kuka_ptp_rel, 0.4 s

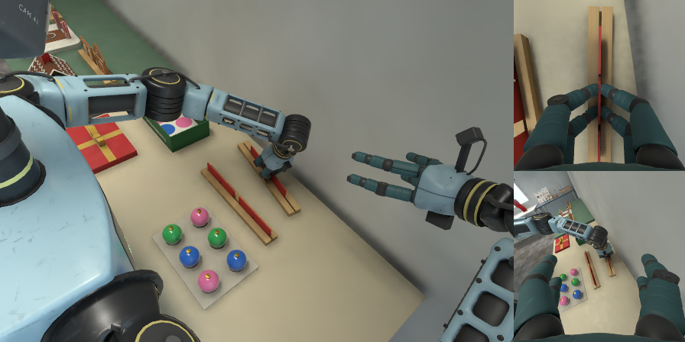R joints 52 48 -19 90 -67 89 -118, 521 -198 355, 14 88 -45, 91 -29 -30, 112, tips 19 -66 131, 19 66 131, -19 66 131, -19 -66 131. L joints 75 7 -92 55 -117 93 42, 564 110 40, 6 36 -93, 99 -16 0, 0, tips 19 7 130, 19 -7 130, -19 -7 130, -19 7 130. Torso joints 698. Base. Camera 103 -323 743, 46 48 -75, 77 -63 7

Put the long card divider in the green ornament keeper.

L: PTP_REL {A1 2.31, A2 1.47, A3 1.05, A4 3.07, A5 1.15, A6 2.81, A7 0.33}
